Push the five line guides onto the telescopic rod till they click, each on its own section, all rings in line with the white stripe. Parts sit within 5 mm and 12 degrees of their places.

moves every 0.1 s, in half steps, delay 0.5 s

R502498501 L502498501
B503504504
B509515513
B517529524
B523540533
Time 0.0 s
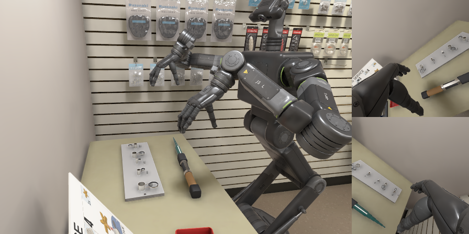C518 R491543501500600500404500473096t515488623i521606624m504606625r487607622l472604602e515520583 L521564415500600500596500527096t515512623i521394624m504394625r487393622l472396602e594552372

B525545537
R498500493 L498502493 B524543535
B519533527
B512520517
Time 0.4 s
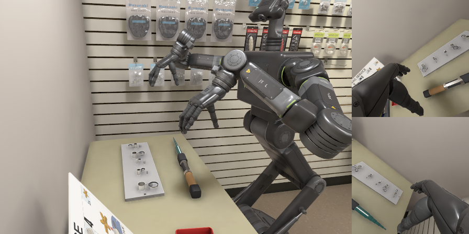C518 R490543496500600499404500470096t515488623i521606624m504606625r487607622l472604602e513520579 L522563410500600499595500530096t515512623i521394624m504394625r487393622l472396602e595552369

hold
hold
hold
hold
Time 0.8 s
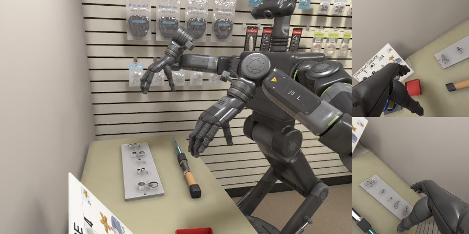C518 R486544458500600501408501460096t515488623i521606624m504606625r487607622l472604602e500520547 L527565377500600501592499540096t515512623i521394624m504394625r487393622l472396602e605552348

hold
hold
hold
hold
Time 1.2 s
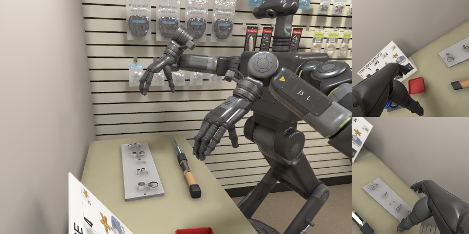C518 R487543456500600500409500459096t515488623i521606624m504606625r487607622l472604602e498520540 L529563375500600500591500541096t515512623i521394624m504394625r487393622l472396602e606552342

hold
E498495
E492480
E485461
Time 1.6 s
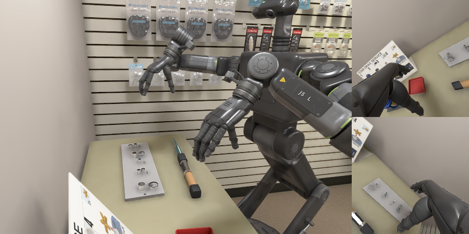C518 R486544454500600500409500459096t515488623i521606624m504606625r487607622l472604602e498520539 L529564374500600500591500541096t515512623i521394624m504394625r487393622l472396602e607552342

E482454
E486465
hold
hold
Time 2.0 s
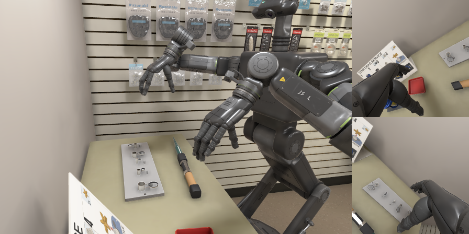C518 R487543455500600500409500459096t515488623i521606624m504606625r487607622l472604602e498520539 L529564374500600500591500541096t515512623i521394624m504394625r487393622l472396602e607552342

hold
hold
hold
hold
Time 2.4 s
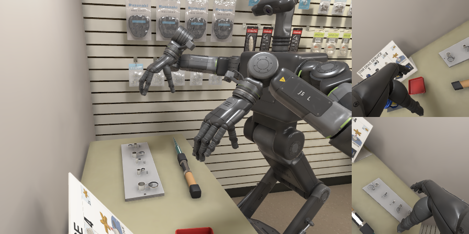C518 R486543454500600500409500459096t515488623i521606624m504606625r487607622l472604602e498520539 L529564374500600500591500541096t515512623i521394624m504394625r487393622l472396602e607552342

hold
Ri499500500m500493500r500499500
Ri497500500m500467494r500480501l501492504
Ri495500500m501444473r501448487l503463506
Ri495500500m502448456r502437457l507439486
Rm502470460r502456447l507444457
Rm501491477r502484459l505472452
Rm501497491r501498486l501496470
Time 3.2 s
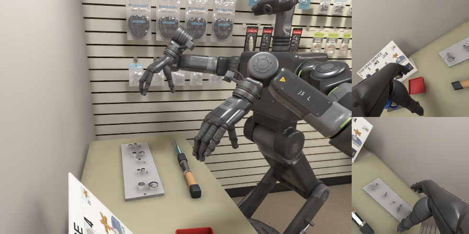C518 R486543454500600500409500459096t515488623i521606624m504605625r487607622l472604602e498520539 L529564374500600500591500541096t515512623i521394624m504394625r487393622l472396602e607552342

Rm500500494r500500498l500501493
Rr500500498l500500498
Rr500501496
hold
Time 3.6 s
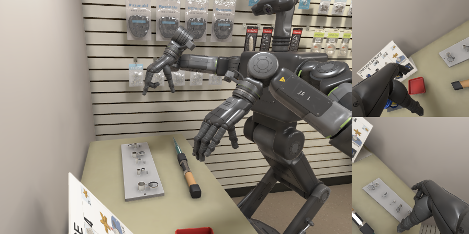C518 R486543454500600500409500459072t515488623i516605624m506545586r489541585l478543591e498520539 L529564374500600500591500541096t515512623i521394624m504394625r487393622l472396602e607552342

hold
hold
hold
hold
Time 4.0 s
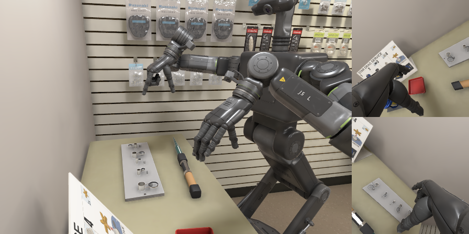C518 R486543454500600500409500459072t515488623i515605624m506544575r490540570l479539562e498520539 L529564374500600500591500541096t515512623i521394624m504394625r487393622l472396602e607552342

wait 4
R502500501
R505502498498500495500
R511506494497500490500
R515508489495500485500
R519512484492500482500e499504497
R523514479490502477500e499506493
R529514475490504470500e497506490
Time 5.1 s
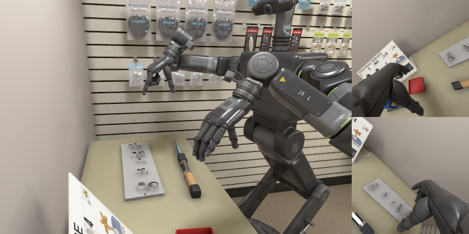C518 R486544454500600500409500459072t515488623i515605624m506544574r490540566l479539560e498520539 L529564374500600500591500541096t515512623i521394624m504394625r487393622l472396602e607552342

R535514471488504465500e497510486
R541514469486504460500e497514490
R547512465485506453500e497516490
R551504460484508448500e497516486
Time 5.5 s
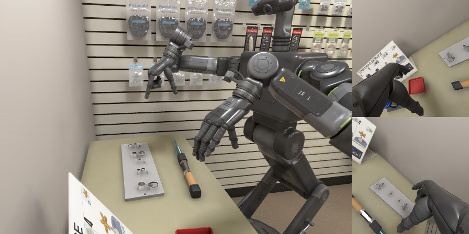C518 R490546452510599497409508459072t515488623i515605624m506544574r490540566l479539560e497522538 L529564374500600500591500541096t515512623i521394624m504394625r487393622l472396602e607552342

R552498456484510444500e497518486
R553490455484514438500e498520484
R551480454484516433500e498522484
R547468452484520429500e499524482
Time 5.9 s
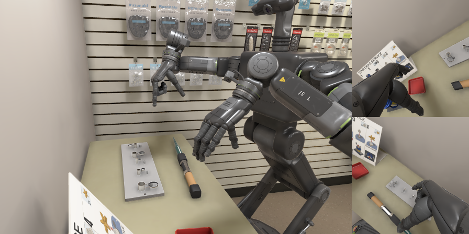C518 R497549445534593488413527460072t515488623i515605624m506544574r490540566l479539560e497524536 L529564374500600500591500541096t515512623i521394624m504394625r487393622l472396602e607552342

R542458450486522423500e499526482
R531446450486524419500e500522485
R517436453486524417500e501522487
R503424456487526415500e501520492
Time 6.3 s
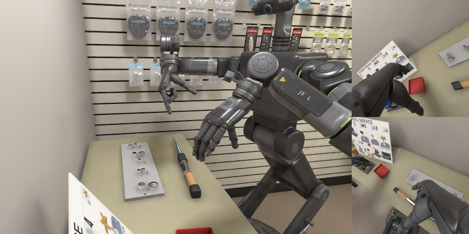C518 R509548435567570475427556461072t515488623i515605624m506544574r490540566l479539560e496527532 L529564374500600500591500541096t515512623i521394624m504394625r487393622l472396602e607552342

R485412462488530413500e502516496
R467406469489532411500e502512505
R448398479487534410500e502506512
R430398491488536413500e502496522
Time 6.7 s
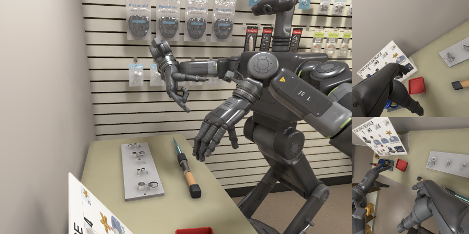C518 R519538423588521457461584463072t515488623i515605624m506544574r490540566l479539560e496532529 L529564374500600500591500541096t515512623i521394624m504394625r487393622l472396602e607552342

R413400506489538416500e502488531
R402406518489540416500e505480545
R393418534491544415500e506476548
R391436546494544418500e511474558
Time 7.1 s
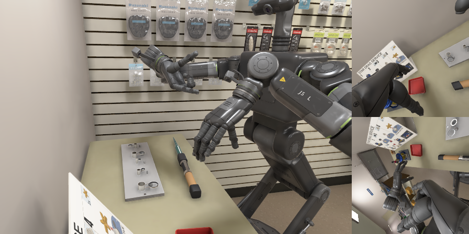C518 R515518414572465440510590458072t515488623i515605624m506544574r490540566l479539560e496535528 L529564374500600500591500541096t515512623i521394624m504394625r487393622l472396602e607552342

R388458558497544417500e513470557
R391484566501544416500e516472556
R397508573504544415500
R409532575507542414500
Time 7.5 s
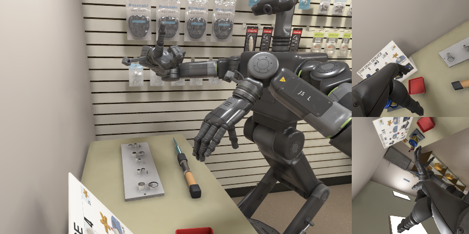C518 R495496413518429432548567443072t515488623i515605624m506544574r490540566l479539560e497532534 L529564374500600500591500541096t515512623i521394624m504394625r487393622l472396602e607552342

R421552578509542415500e521478549
R437570576512540416500e517488537
R452586571514538417500e514488525
R467590566514536417500e510486517
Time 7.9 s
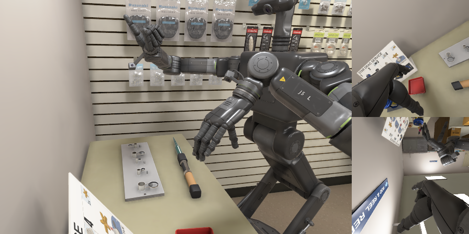C518 R469488424453438437557533425072t515488623i515605624m506544574r490540566l479539560e500526546 L529564374500600500591500541096t515512623i521394624m504394625r487393622l472396602e607552342

R482592560514534417500e504490506
R498592549514532417500e497498497
R512582533510532416500e489494478
R524574510506530412500e482494460
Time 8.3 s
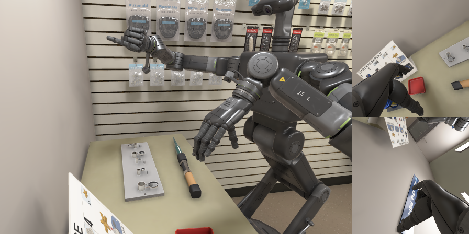C518 R449500441411485456543506410072t515488623i515605624m506544574r490540566l479539560e504522556 L529564374500600500591500541096t515512623i521394624m504394625r487393622l472396602e607552342

R531556482500530409500e475492440
R538542455497528412500e469502423
R537520435491526425500e471502417
R535504426489524437500e478498420
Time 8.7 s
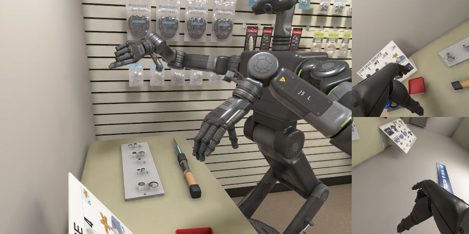C518 R445522455412544481520496402072t515488623i515605624m506544574r490540566l479539560e505520558 L529564374500600500591500541096t515512623i521394624m504394625r487393622l472396602e607552342

R533492423488522445500
R533494429490518451500
R531496435491516458500
R528492440492516462500
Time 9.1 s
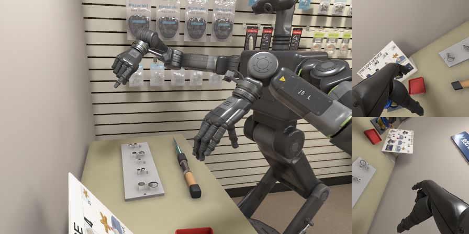C518 R452538452455589496494492400072t515488623i515605624m506544574r490540566l479539560e500520547 L529564374500600500591500541096t515512623i521394624m504394625r487393622l472396602e608552342

R527492448495514465500
R524492456495510470500
R522492461497508475500
R519494469497508480500
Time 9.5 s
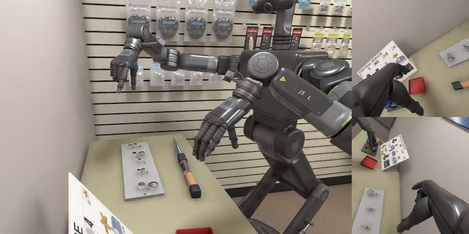C518 R461538436495600493475492404072t515488623i515605624m506544574r490540566l479539560e496519530 L529564374500600500591500541096t515512623i521394624m504394625r487393622l472396602e608551342

R516494476498506484500
R512496486498504488500
R507496494
R504496500499502497500
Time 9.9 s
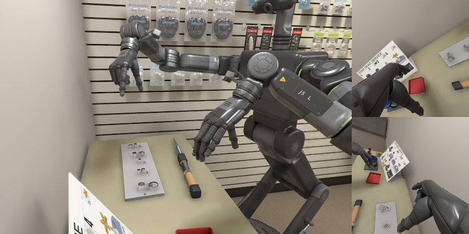C518 R467537424520597488464496407072t515488623i515605624m506544574r490540566l479539560e496519519 L529564374500600500591500541096t515512623i521394624m504394625r487393622l472396602e608551342

hold
R501498503500500500500
hold
hold
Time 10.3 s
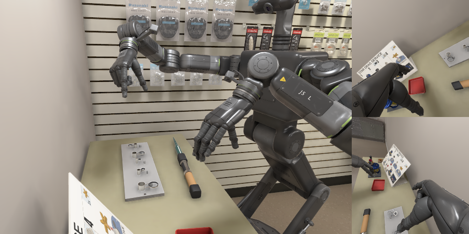C518 R471536418532594485459500409072t515488623i515605624m506544574r490540566l479539560e496519514 L529564374500600500591500541096t515512623i521394624m504394625r487393622l472396602e608551342

hold
R503514503t500505502i500490502 L498504516502502501500t500495501i500505501m500505500r500505500l500503502
R503536503t500510502i500484502 L495510535504504502500t500490501i500510501m500511500r500511500l500508504
R500568504t500511501i500484501 L490522563507506503500t500489501i500512501m500512500r500512500l500509505
